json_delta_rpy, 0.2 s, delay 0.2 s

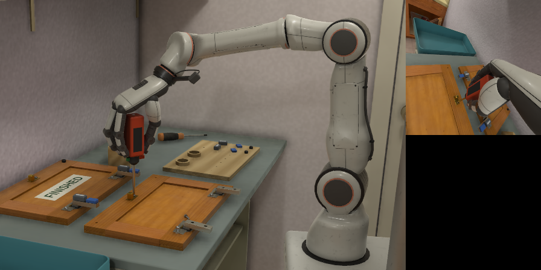R 592 -30 956, 4 0 -100, 87 48 3, 36, tips 13 38 175, 30 92 178, 6 98 179, -17 87 173, -40 90 155. Camera 274 1383 1391, 10 -96 -26, -99 -11 3

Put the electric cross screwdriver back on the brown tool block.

{"arm": {"position": {"x": 0.4, "y": -0.3, "z": 5.6}, "grip": 0.15}}
